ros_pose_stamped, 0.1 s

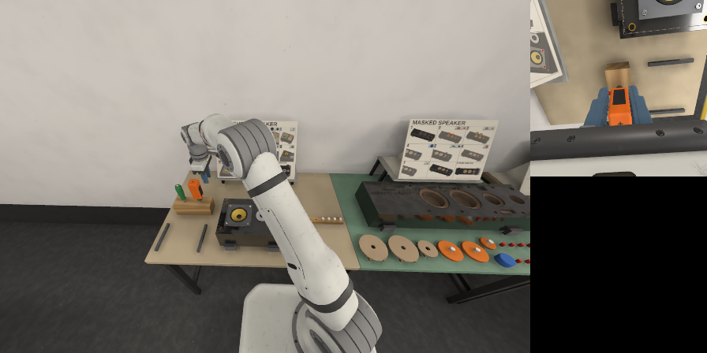R 558 432 259, 1 2 -100, -100 1 -1, 26. Base. Head 2 44. Camera 5 153 816, 72 3 -70, 4 -100 0
pose: {position: {x: 0.5575, y: 0.4322, z: 0.2592}, orientation: {x: -0.703, y: 0.711, z: 0.002, w: 0.012}}
gripper: {position: 0.0258}
base: {forward: 0.0000, left: 0.0000, turn_left: 0.000}
head: {pan: 0.035, tilt: 0.773}

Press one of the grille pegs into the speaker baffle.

pose: {position: {x: 0.5526, y: 0.3772, z: 0.2429}, orientation: {x: -0.703, y: 0.711, z: -0.001, w: 0.009}}
base: {forward: 0.0001, left: 0.0001, turn_left: 0.000}
